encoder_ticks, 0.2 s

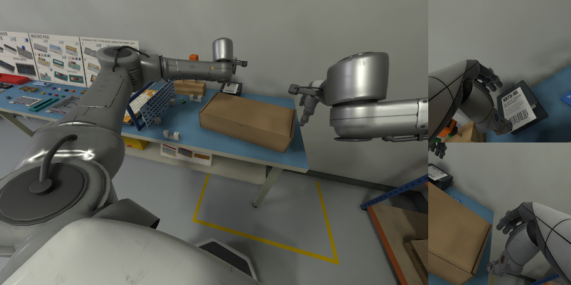R joints 107 55 -96 131 48 -77 109, 614 -52 195, 25 0 -97, 97 3 25, 69, tips 12 8 134, 25 94 135, 7 94 135, -11 94 131. L joints 81 59 -81 89 40 -59 79, 846 299 153, 30 7 -95, -93 -21 -31, 71, tips 12 -8 134, 25 -94 136, 6 -95 136, -12 -95 131. Torso joints 563. Base. Camera 126 36 480, 60 30 -74, 45 -89 0
3260,2668,950,3544,2593,1173,3289,69,12,8,134,25,94,135,7,94,135,-11,94,131,2968,2723,1130,3065,2506,1381,2949,71,12,-8,134,25,-94,136,6,-95,136,-12,-95,131,563,0,0,2048

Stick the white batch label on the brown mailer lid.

3259,2700,949,3544,2588,1189,3263,70,12,8,134,25,94,135,7,94,135,-11,94,131,2967,2723,1130,3064,2505,1381,2950,71,12,-7,134,25,-95,136,6,-95,136,-12,-95,131,563,0,0,2048
